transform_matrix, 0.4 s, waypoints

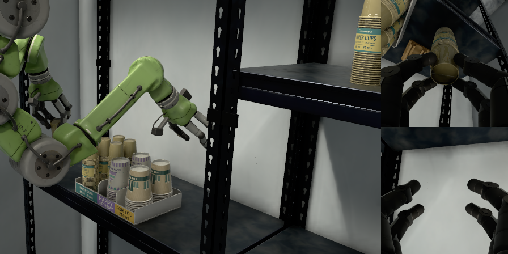R 567 -271 905, 71 -11 -69, 15 99 0, 60, tips 19 -38 147, 18 38 147, -18 38 147, -18 -38 147. L 421 175 876, 38 10 -92, -47 88 -10, 20, tips 19 19 146, 18 -18 147, -18 -17 146, -18 17 147. Base. Camera -327 -954 1215, 76 60 -25, 63 -77 5
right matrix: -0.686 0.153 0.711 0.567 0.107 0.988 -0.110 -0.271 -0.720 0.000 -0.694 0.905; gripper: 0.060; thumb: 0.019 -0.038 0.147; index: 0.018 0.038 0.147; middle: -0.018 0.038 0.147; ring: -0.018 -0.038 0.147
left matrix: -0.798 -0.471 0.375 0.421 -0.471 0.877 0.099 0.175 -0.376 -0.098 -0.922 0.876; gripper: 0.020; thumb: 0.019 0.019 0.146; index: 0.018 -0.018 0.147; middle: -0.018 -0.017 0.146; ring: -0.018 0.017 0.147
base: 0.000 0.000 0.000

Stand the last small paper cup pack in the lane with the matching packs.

right matrix: -0.686 0.153 0.711 0.567 0.107 0.988 -0.110 -0.271 -0.720 0.001 -0.694 0.905; ring: -0.018 -0.037 0.147
left matrix: -0.929 -0.235 0.288 0.371 -0.233 0.972 0.040 0.068 -0.289 -0.030 -0.957 0.894; gripper: 0.006; thumb: 0.019 0.015 0.145; index: 0.018 -0.011 0.145; middle: -0.018 -0.013 0.145; ring: -0.018 0.010 0.145
